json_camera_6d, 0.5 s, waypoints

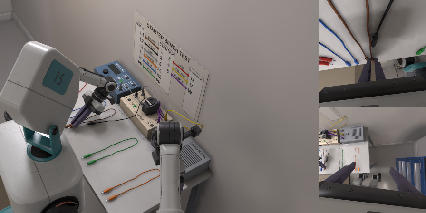R 27 205 1112, 1 53 85, 37 79 -50, 128. L -412 83 1726, -67 73 15, 54 61 -58, 13. Base. Camera 1309, 10 -73 -68
{"right": {"position": [0.027, 0.205, 1.112], "rotation": [0.929, -0.318, 0.188, 0.369, 0.786, -0.495], "gripper": 0.128}, "left": {"position": [-0.412, 0.083, 1.726], "rotation": [0.514, 0.304, 0.802, 0.539, 0.613, -0.578], "gripper": 0.013}, "base": [0.000, 0.000, 0.000]}

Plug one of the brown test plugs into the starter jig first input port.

{"right": {"position": [0.026, 0.206, 1.111], "rotation": [0.928, -0.316, 0.195, 0.371, 0.782, -0.500], "gripper": 0.128}, "left": {"position": [-0.357, 0.015, 1.718], "rotation": [0.649, -0.005, 0.761, 0.623, 0.577, -0.528], "gripper": 0.000}, "base": [0.000, 0.000, 0.001]}
